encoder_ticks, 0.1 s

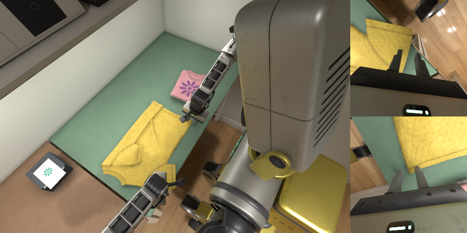R joints 96 44 -127 127 -115 61 -3, 334 -168 810, 11 0 -99, 99 4 11, 32. L joints 88 56 -124 140 -123 64 -54, 261 175 810, 6 -9 -99, -56 82 -11, 32. Torso joints 395. Base. Camera 137 228 1595, 31 -41 -86, -81 -58 -2
3136,2551,608,3492,745,2746,2014,32,3048,2681,639,3637,646,2775,1434,32,395,0,0,2048

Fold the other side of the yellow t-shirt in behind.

3116,2544,604,3478,725,2737,2020,32,3023,2672,633,3626,615,2766,1446,32,395,0,0,2048
